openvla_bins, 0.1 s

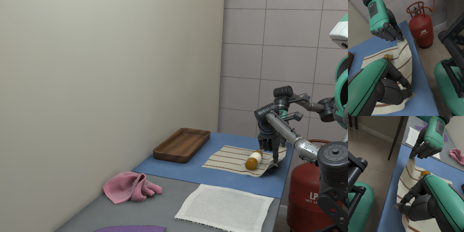R 447 113 1555, 15 97 17, -56 23 -80, 0, tips 15 38 125, 17 51 126, 6 45 63, -10 43 56, -22 42 51. L 373 156 1391, 16 97 18, -20 21 -96, 0, tips 13 -39 125, 17 -51 125, 7 -45 63, -10 -43 56, -22 -42 51. Base. Camera 584, 2 -96 -26

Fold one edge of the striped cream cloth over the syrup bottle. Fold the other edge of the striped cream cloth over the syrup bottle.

120 122 130 126 129 124 0 128 128 128 128 128 128 128 128 128 128 128 128 128 128 128 120 121 130 126 129 125 0 128 128 128 128 128 128 128 128 128 128 128 128 128 128 128 128 128 128
